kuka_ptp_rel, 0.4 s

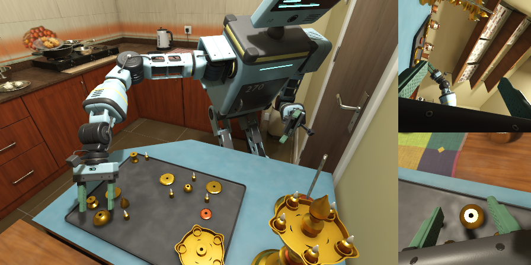R joints 90 102 -85 79 -68 28 -14, 409 -774 82, 62 -19 -76, -32 -95 -2, 69. L joints 9 10 -31 130 -103 25 -154, 348 -37 121, 53 -82 21, 2 26 97, 110. Torso joints 378. Base. Camera 858 -633 578, -77 31 -56, 38 93 -1

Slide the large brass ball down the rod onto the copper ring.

R: PTP_REL {A1 0.37, A2 -0.52, A3 -0.65, A4 -1.84, A5 1.97, A6 0.02, A7 -2.39}
L: PTP_REL {A1 0.02, A2 -0.04, A3 -0.01, A4 -0.03, A5 -0.08, A6 0.02, A7 0.05}
